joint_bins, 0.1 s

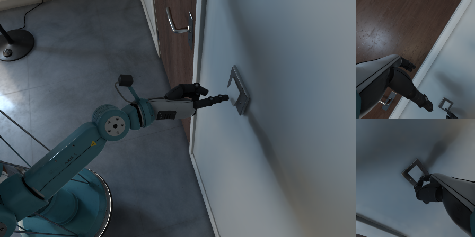R joints 33 2 -31 67 -24 -26 132, 661 -36 1176, 64 74 -21, 73 -67 -14, 0, tips 32 83 87, 24 131 110, 6 40 64. L joints -5 35 3 123 45 -18 67, 479 244 1320, 57 -81 -12, -81 -52 -28, 96, tips 15 12 123, 21 -106 124, 4 -106 125. Torso joints 563. Camera 531 -396 1741, 10 44 -89, 96 -27 -2

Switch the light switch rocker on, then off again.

130 127 129 124 128 130 128 0 128 128 128 128 128 128 128 128 128 128 128 128 128 128 128 128 255 128 128 128 128 128 128 128 128 128 128
